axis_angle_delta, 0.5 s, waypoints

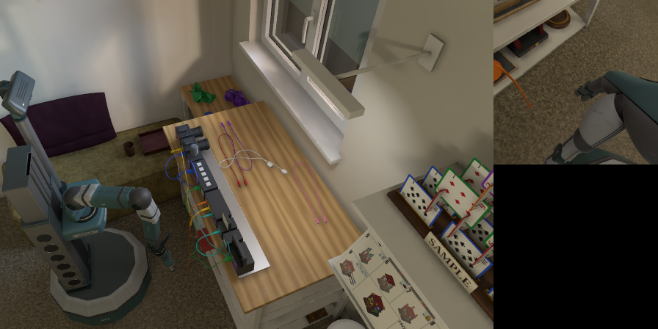R 410 -149 385, 6 49 -87, 27 -84 -46, 96, tips 15 -13 123, 24 106 124, 6 106 125. Base. Camera 457 -1234 2351, 21 63 -75, 96 -28 4

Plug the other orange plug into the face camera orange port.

position: -0.1 0.0 -12.3; thumb: 0.0 0.0 0.0; index: 0.0 0.0 0.0; middle: 0.0 -0.1 0.0
base: 0.0 0.0 0.0
